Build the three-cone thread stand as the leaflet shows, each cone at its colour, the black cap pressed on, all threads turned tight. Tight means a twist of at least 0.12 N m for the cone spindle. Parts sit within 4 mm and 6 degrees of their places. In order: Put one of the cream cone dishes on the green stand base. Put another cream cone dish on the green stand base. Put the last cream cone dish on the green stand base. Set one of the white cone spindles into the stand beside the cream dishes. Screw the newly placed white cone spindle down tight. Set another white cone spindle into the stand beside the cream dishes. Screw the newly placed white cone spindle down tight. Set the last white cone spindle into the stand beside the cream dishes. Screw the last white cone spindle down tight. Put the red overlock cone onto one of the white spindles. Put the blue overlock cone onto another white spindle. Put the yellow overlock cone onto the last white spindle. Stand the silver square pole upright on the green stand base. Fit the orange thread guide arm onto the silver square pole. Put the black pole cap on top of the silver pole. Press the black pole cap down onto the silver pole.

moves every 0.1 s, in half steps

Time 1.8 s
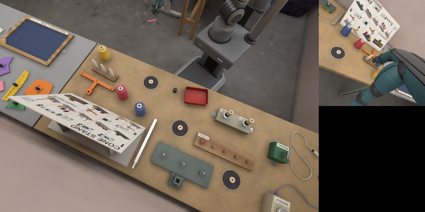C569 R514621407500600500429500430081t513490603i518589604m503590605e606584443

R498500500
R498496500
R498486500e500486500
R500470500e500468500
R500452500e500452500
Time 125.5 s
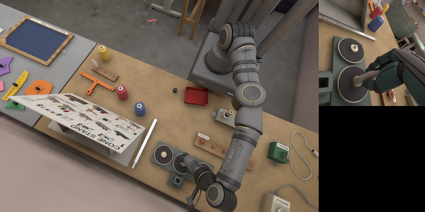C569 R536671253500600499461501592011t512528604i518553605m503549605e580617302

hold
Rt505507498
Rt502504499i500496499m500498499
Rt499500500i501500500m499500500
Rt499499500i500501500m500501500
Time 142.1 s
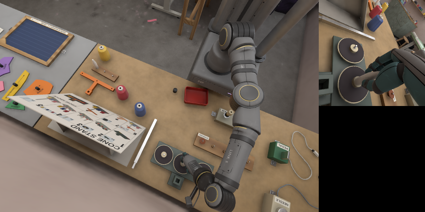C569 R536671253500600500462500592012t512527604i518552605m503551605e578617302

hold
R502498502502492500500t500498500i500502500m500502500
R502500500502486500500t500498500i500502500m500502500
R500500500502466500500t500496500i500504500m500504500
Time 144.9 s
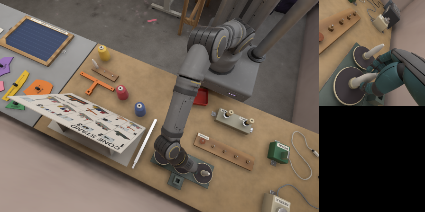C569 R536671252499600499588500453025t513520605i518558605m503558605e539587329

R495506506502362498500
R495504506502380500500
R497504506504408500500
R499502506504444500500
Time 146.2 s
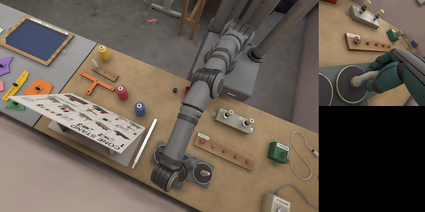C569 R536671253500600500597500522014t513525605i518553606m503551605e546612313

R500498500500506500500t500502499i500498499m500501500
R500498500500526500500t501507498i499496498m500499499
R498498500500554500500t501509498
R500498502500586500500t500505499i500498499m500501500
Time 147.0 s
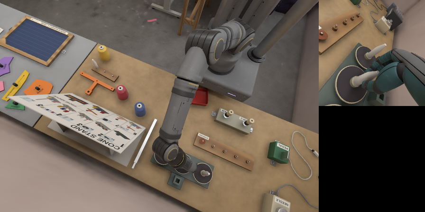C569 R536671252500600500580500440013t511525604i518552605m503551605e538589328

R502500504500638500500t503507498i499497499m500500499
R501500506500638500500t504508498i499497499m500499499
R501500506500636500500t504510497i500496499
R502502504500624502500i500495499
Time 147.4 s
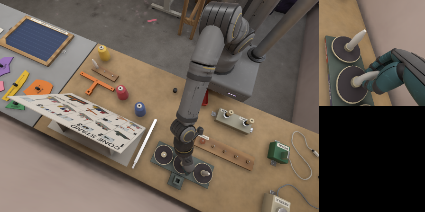C569 R536671253500600501516501401012t511527604i518552605m503550604e544574335

R504502504500612502500t505510497i500494498m500499499
R504502502500600502500i499493498
R504502502500588502500t505508498m500498499
R504502500500578500500i499491498
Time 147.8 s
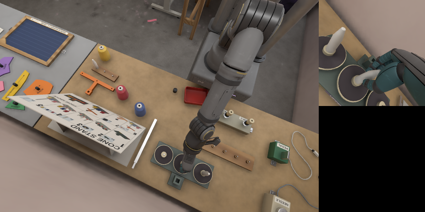C569 R536672254500600501461501408011t512529603i517554605m503551604e562568329

R504502500500572502500
R502502500502572502500e696554436
R502500498502582502500
R502496496502592504500t501505499i500490497m500499500
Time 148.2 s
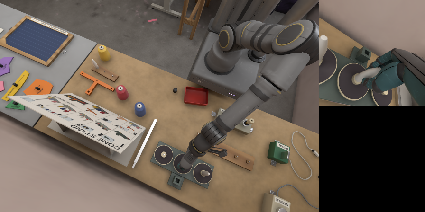C569 R536673254502600501430503428010t514530603i517555606m503549604e590574319

R505492492499604506500
R507488489499616508500t499504499i500489496
R507488491501616508500t501506498
R505490492501606506500
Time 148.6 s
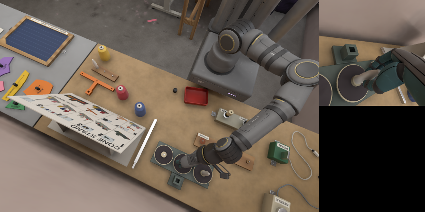C569 R536672254502600500401502489010t510528604i518552605m503549604e614600312

R504492496501580506500t506509498i499492498
hold
R502496498
hold
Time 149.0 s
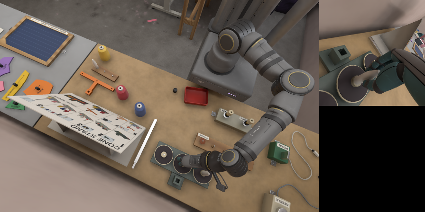C569 R536672253500600500401500516010t510528604i518553606m503549604e613610310

hold
R502496498502500500500
hold
Rt508509497i499491497m500499500
hold
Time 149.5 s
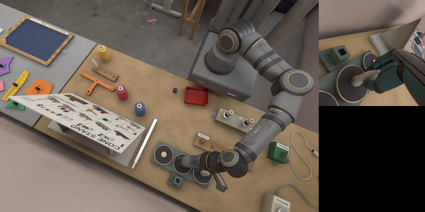C569 R536672253500600500402500517010t510528604i518553606m503549604e613610310

Rt505506498i499493498
Rt501502500i500498500m500500499
R500496496500496500500t499500500i500501500m500501500
Rt499499500i500501500m500502500
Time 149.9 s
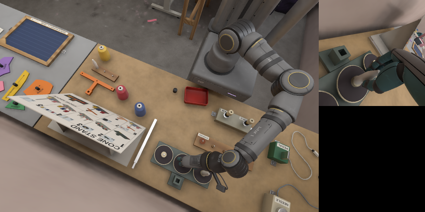C569 R536671253500600500401500517012t510527604i518554606m503550604e613610310

Rt500498499i500502499m500503500
R500500500502494500500t500497500i500502500m500503500
R500500500502486500500t501495500i500505499m500506500
R500500500502464500500t502495501i500503500m500507501
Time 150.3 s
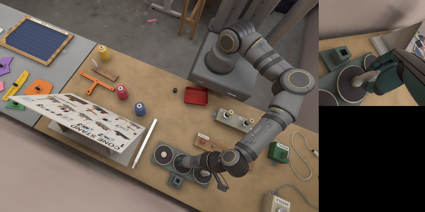C569 R536671253500600501401500512020t510523604i518557605m503554604e613609310

R500500500500440498500m500505501e518458518
R500500502500424498500t502498500
R500498502500422500500
R500498502500444502500
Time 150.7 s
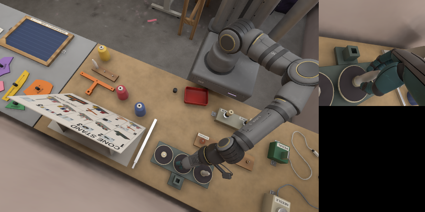C569 R537671253501600501403501478025t512521604i518558605m503558605e615601313

R498498502500468502500
hold
hold
hold
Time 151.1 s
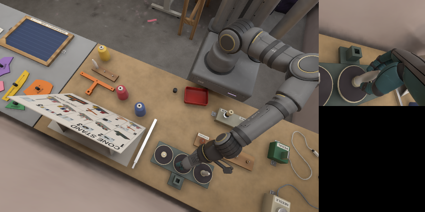C569 R537671253499600501407500464025t512521604i518558605m503558605e614596314

Ri500499500
Rt500504500i500494500m500496500
hold
R498500500500502498500t500504500i500494500m500495500
Rt500504500i500499499m500495500
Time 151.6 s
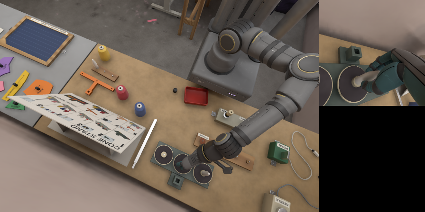C569 R537671253500600501407500464018t512524604i518554606m503554605e614596314

Ri500499499m500496500
R500500500500500500500t500503500m500495500
Rt500503500m500501500
R500500500500502500500t500499500i499500500m500499500
R500500500500512500500t501510497i499493498m501496498
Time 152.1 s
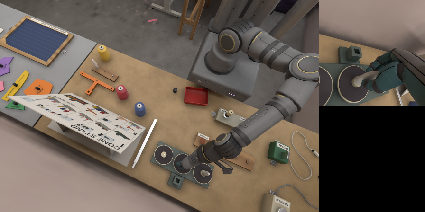C569 R537671253500600501406500465014t512527604i518554605m503552606e614596314

R498502500500522500500t502520492i499486495m501491496
R498502500500528500500
R498502500500532500500
R498502500500538500500t503518493
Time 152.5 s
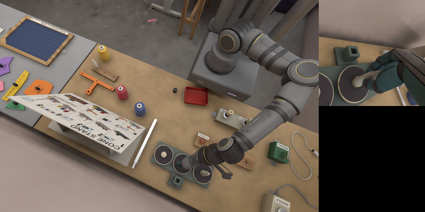C569 R536672253500600501402500480010t511529604i517552605m504551605e615601313

R498502500500544500500
R498502502500548500500t505521491i500486495m500490496
R498502502500548500500t505524489i499485494
R498502502500544500500t506527487i499483493m500488495
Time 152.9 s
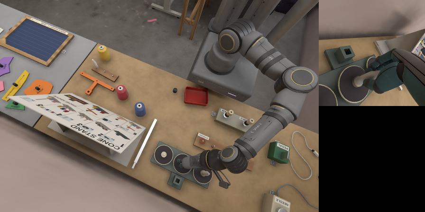C569 R536672252500600501400500502010t511529603i518551604m503551605e614607311

R498500502500538500500
R498500502500526500500
Rt508526487
hold
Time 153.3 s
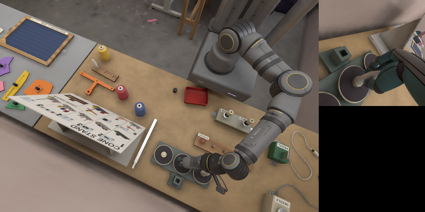C569 R536672252500600501402500519008t510530603i519551604m502551605e612610309

hold
hold
R498500502500516500500
R498500502500528500500
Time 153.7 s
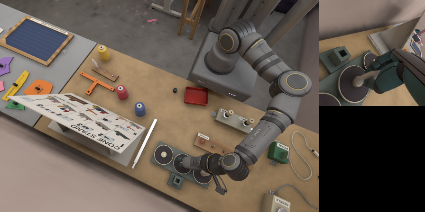C569 R536672252500600501403500523008t510530603i519551604m502551605e612611309

R498500502500528500500
hold
Rt510526487
hold
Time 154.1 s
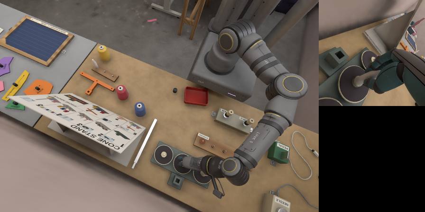C569 R536672252500600501405500532008t510530603i519551604m502551605e609612308

R498500502500502498500
hold
hold
hold
R498500502500516500500e488512495
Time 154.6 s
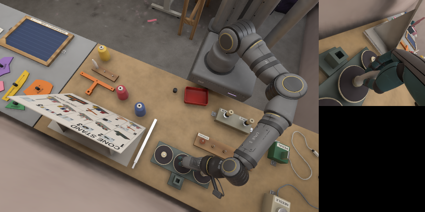C569 R536672252500600501406500533008t511530603i519551604m502550605e609612308

R498500502500532500500
R498500502500544500500
R498500502500546500500
R498500502500534500500t511526487i498483493
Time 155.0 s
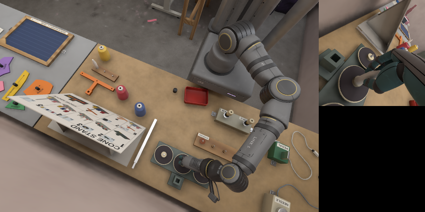C569 R536672252500600501412500548008t510530603i519551604m502550605e604614305

R498500502500520500500
hold
Ri496482492
hold
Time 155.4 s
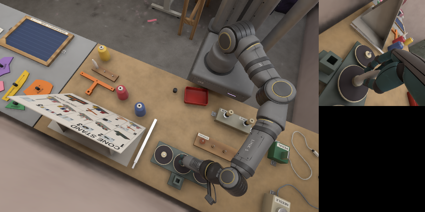C569 R536672253500600501418500557008t510530603i520551605m502549605e602615305

hold
R498500502500516498500t512527486i499482492m502491495
R500500502500530498500
R500500502500530500500
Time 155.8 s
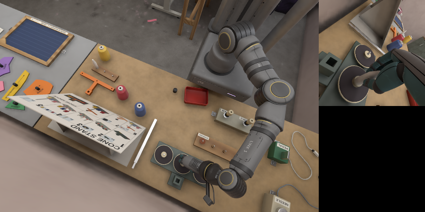C569 R536672252501600501422500562009t511529603i516552605m503550605e599615304

hold
R500500500500508500500i502482493m501491496
hold
hold
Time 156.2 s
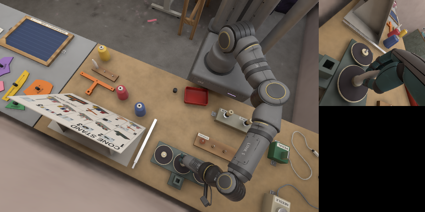C569 R536672253500600501427500568009t511529603i518552605m503550605e597616303

Ri498481492
R496500500500508500500t511526487i496480491
R496500498500524500500
R494500497500528500500i493479490
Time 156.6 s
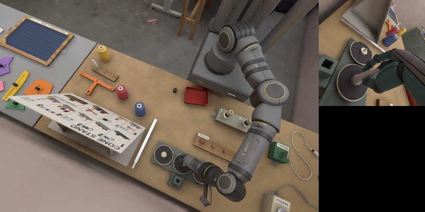C569 R537672253501600501430500572005t513531603i526549604m504547604e596616303

R492500497500522500500i491479489m500495497
hold
Rt511526486i494479489
Ri496479490
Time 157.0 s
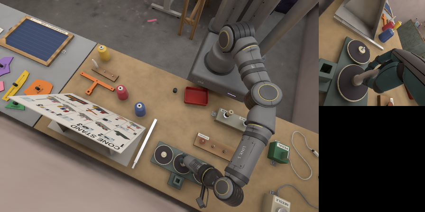C569 R537672253501600501437500578007t512531603i520553605m502547604e591616302

R494500499498502500500
R494500499498504500500
R494500499498516500500
R494500499500530500500
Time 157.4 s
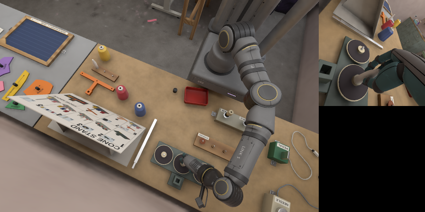C569 R537672252501600500440500580007t512531603i520553605m503547604e591616302

R494500499500528500500i496477489
hold
hold
hold
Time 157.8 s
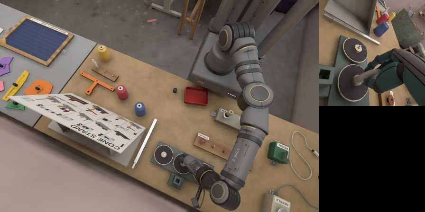C569 R537672252501600501448500586007t511531603i521552605m503548604e585617302

Rt514526486
hold
Rt508514495i497488496m501497499
Rt499500500i500499500m500499500
Rt500499500i500501500m500501500
Rt501499500i500502500m500502500
R496500500500498500500t502499500i500502500m500502500
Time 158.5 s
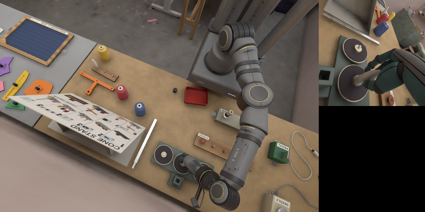C569 R536672252501600501449500586011t509528603i521554605m502550604e585617302

R496500500500494500500t502498500i500503500m500503500
R496500500500480500500t502492500i499506500m500508500
R498500502500462500500t503491501i498505500m501509501
R500498502498438500500t502494501i497502500m501508501e593494512
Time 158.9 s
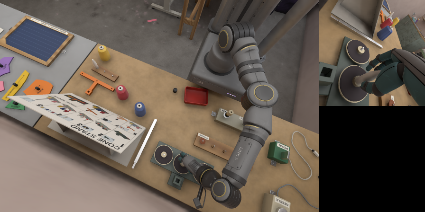C569 R536672252501600501438500579024t512521604i520559605m503557605e589616302

R502498502498414500500m501503501
R500496502498398500500m500500501
R500494502498388502500i499499500m500499500
R500496504500386502500m500499500
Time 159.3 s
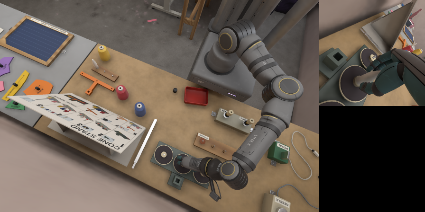C569 R536672252502600500406502534026t513520604i518558605m503559605e607613306

R500496504500384504500
R499498506500392504500e544424539
R497498506500406504500
R498498504500430502500
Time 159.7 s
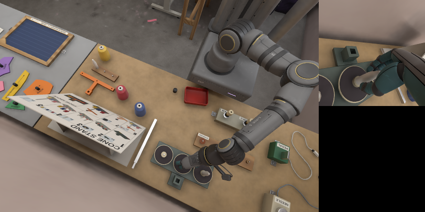C569 R537671253501600500403501477026t513520604i518558605m503558605e615602313

hold
hold
hold
hold
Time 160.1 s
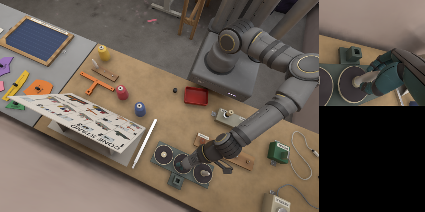C569 R537671253500600500406500465026t513520604i518558605m503558605e614596314

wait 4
R496500502
hold
hold
R498500500
hold
hold
Rt500505500i500496500m500495500
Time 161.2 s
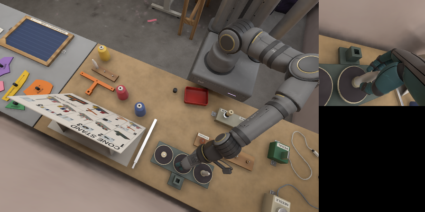C569 R536671253501600500406501465025t513520604i518558605m503558605e614596314

R500500500
Rt500505500i500495500m500495500
Rt500504500i500495500m500495500
Rt500504500i500495500m500495500
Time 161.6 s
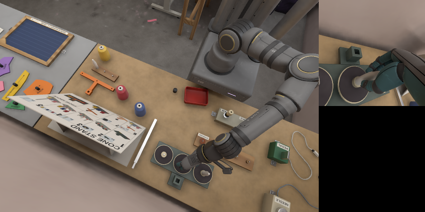C569 R536671253500600500406500465014t513526604i518553606m503553606e614596314

Rt500504500i500501500m500499500
Rt500501500i500498500m500499500
R500500500500502500500t501511496i499491497m500495498
R498502500500512500500t502521491i499483494m501491496
R498504500500524500500t503528486i499479490m501488494
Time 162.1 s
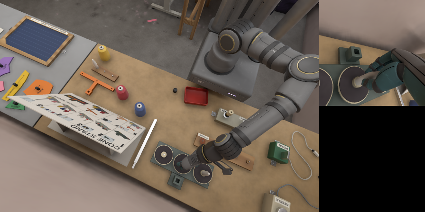C569 R536671253500600500405500468010t513528604i517551605m503551605e614597314

R498502502500538500500i499480491
R500502502500546500500t503521491i499485494m500491496
R500502502500552500500t503522491i499485494m500490496
R498502502500552500500t504523490i497484493
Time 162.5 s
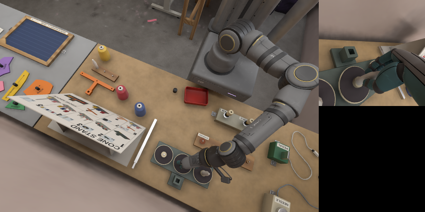C569 R536672252500600500401500489009t511529604i518550605m503552605e615604312

R498502502500540500500t506526488i498482492m501488495
Rt508527487i499482492m501487494
Ri501481492
Rt510528487
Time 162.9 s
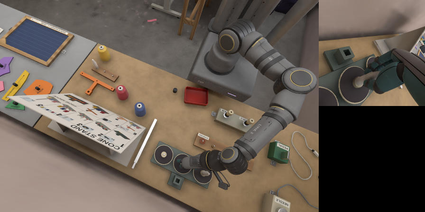C569 R536672252500600500400500506009t509529603i520549605m504552606e614608311

Ri497484493
hold
R500502504500510500500
R500502504500524498500
R500502504500530498500t510528487i498483492e487522491
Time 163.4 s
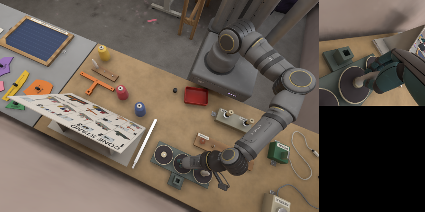C569 R536672252500600499401500510009t509529604i519549605m504552606e614609310

hold
hold
hold
R498500502500502500500
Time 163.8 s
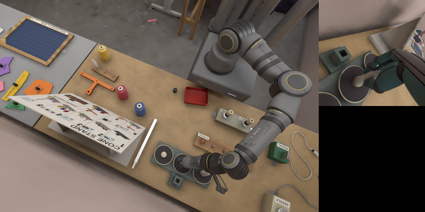C569 R536672252500600499402500520008t510530603i522548605m504552606e613611309

Rt511527487i495483492m500486494
hold
R498502502500502500500
R498502502500516498500t512527486
R498502502500528498500
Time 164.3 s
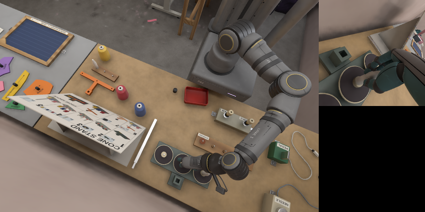C569 R536672252500600499402500522008t510530604i520548605m503552606e612612309

R498502502500528498500
R498500504500518500500t514527486m501486493
hold
hold
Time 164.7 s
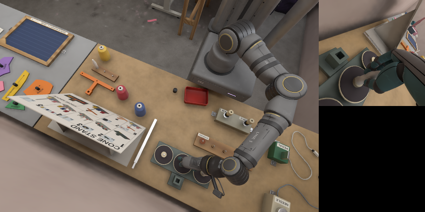C569 R536672252500600500405500533007t509530603i520548605m503552606e610613308

hold
R498500502500518498500t516528485i496482491
R498500502500530498500
R498500502500530500500
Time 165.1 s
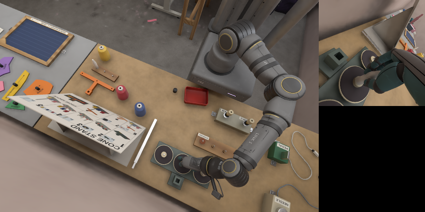C569 R536672252500600499408500539007t509530603i520548605m503552606e608613307

hold
hold
Rt518528485
hold
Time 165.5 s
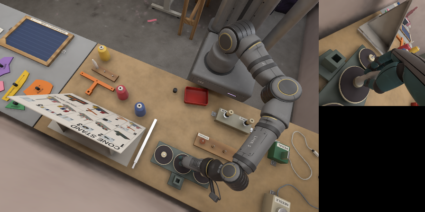C569 R536672252499600499411500546007t509530603i520548605m503552606e606614306

R500500504500502498500
Rt510515495i498490496m501493497
R500498504t499500500i500499500m500499500
Rt500499500i500501500m500501500
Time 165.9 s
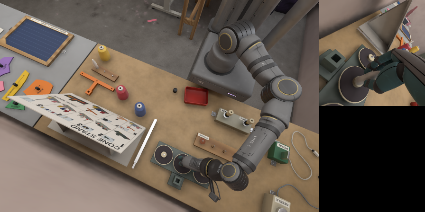C569 R536672252500600500411500546009t508529604i521549605m503552606e606614306

R500498502t500499500i500501500m500502500
Rt501498500i499502500m500502500
R498496502t501498500i499502500m500503500
R498484502t503491500i499509499m500507499
R498462502t503488500i499514499m500510499
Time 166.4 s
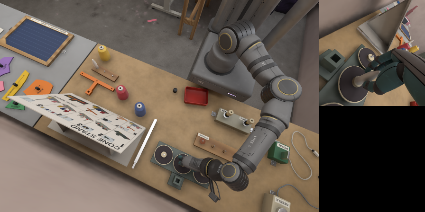C569 R536671252500600500411500546015t508526604i520553605m503555606e606614306

R495442506t503490500i498513499m500507499
R489430513500496500500t502494501i498506501e509468507
R468438535500492500500e515468510
R443458562500486500500m501500500e519468512
